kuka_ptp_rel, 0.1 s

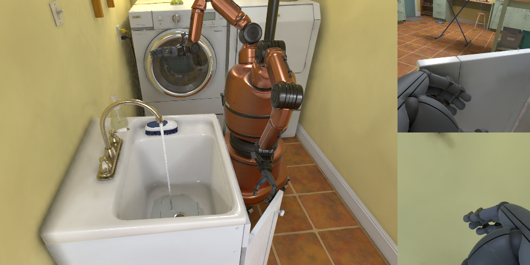R joints 0 39 -8 129 -29 -73 89, 544 -85 1070, 51 86 7, 86 -50 -11, 81, tips 13 -10 103, 18 89 104, 3 90 105, -11 90 102. L joints 84 74 5 104 1 -82 61, 156 611 676, 64 53 -56, 64 -77 0, 38, tips 13 -14 104, 17 -65 105, 3 -64 106, -11 -65 102. Torso joints 132. Camera 457 1294 1483, -7 -82 -56, -99 10 -2

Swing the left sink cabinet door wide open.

L: PTP_REL {A1 1.47, A2 -0.49, A3 -1.05, A4 -2.02, A5 -1.67, A6 2.50, A7 1.37}
L: GRIP(38.3)
